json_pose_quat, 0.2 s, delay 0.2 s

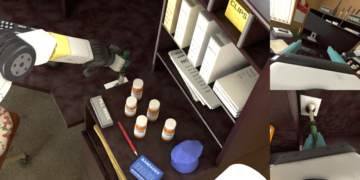R 387 -881 900, 26 -62 -74, 92 39 0, 21. L 549 -82 1130, 62 -78 -8, -75 -62 22, 110. Camera -506 -354 2148, 49 -33 -81, -46 -89 8
{"right": {"position": [0.387, -0.881, 0.900], "rotation": [0.298, 0.515, 0.779, -0.200], "gripper": 0.021}, "left": {"position": [0.549, -0.082, 1.130], "rotation": [0.359, 0.694, -0.242, 0.575], "gripper": 0.110}}

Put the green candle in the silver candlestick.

{"right": {"position": [0.384, -0.875, 0.890], "rotation": [0.347, 0.503, 0.757, -0.230], "gripper": 0.000}, "left": {"position": [0.549, -0.081, 1.130], "rotation": [0.360, 0.694, -0.242, 0.575]}}
